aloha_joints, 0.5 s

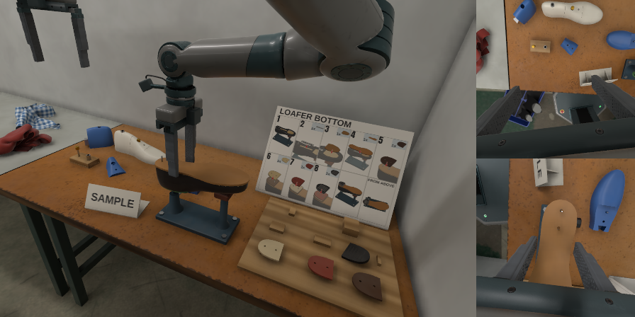R joints 56 45 -91 121 56 -81 0, 436 -203 173, 0 0 -100, 98 -21 0, 67. L joints 85 41 -91 114 85 -87 74, 547 180 376, 0 0 -100, 0 -100 0, 128. Torso joints 930. Base. Camera -114 -413 521, 87 10 -48, 16 -98 9
[1.482, 0.707, -1.590, 1.986, 1.476, -1.526, 1.283, 1.00, 0.979, 0.789, -1.593, 2.105, 0.979, -1.415, 0.008, 0.52, 0.930, 0.000, 0.000, 0.000]

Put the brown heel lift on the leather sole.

[1.482, 0.707, -1.590, 1.988, 1.476, -1.527, 1.285, 1.00, 1.009, 0.868, -1.553, 2.190, 1.034, -1.451, 0.065, 0.61, 0.930, 0.000, 0.000, 0.000]
